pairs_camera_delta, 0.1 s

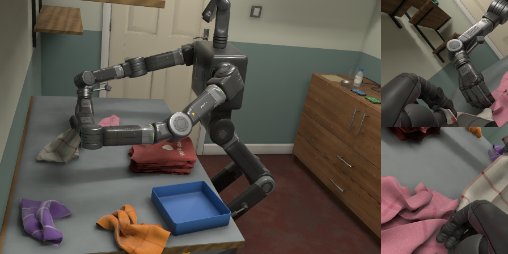R -446 15 1745, -14 91 39, 29 41 -86, 15, tips 15 32 124, 21 61 125, 4 61 125, -12 62 121, -28 64 109. L -395 12 1500, -36 39 84, 20 92 -34, 0, tips 10 -57 120, 25 -53 124, 5 -70 126, -12 -55 121, -28 -57 109. Base. Camera 784, 13 -91 -40

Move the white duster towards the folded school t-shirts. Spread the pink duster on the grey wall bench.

R: position x=-1 y=+14 z=+7 rotation rx=-0.1 ry=+0.1 rz=-0.5 grip=-2 thumb thumb_x=-1 thumb_y=+2 thumb_z=+0 index index_x=+0 index_y=+0 index_z=+0 middle middle_x=+0 middle_y=+0 middle_z=+0 ring ring_x=+0 ring_y=+0 ring_z=+0 little little_x=+1 little_y=+1 little_z=+1 | L: position x=+0 y=+0 z=-1 rotation rx=+0.1 ry=+0.0 rz=-0.1 grip=+1 thumb thumb_x=+10 thumb_y=-27 thumb_z=-18 index index_x=-6 index_y=+16 index_z=-8 middle middle_x=+0 middle_y=+16 middle_z=-6 ring ring_x=+0 ring_y=+0 ring_z=+1 little little_x=+0 little_y=+0 little_z=+0 | base forward=+0 left=+0 turn_left=+0.0
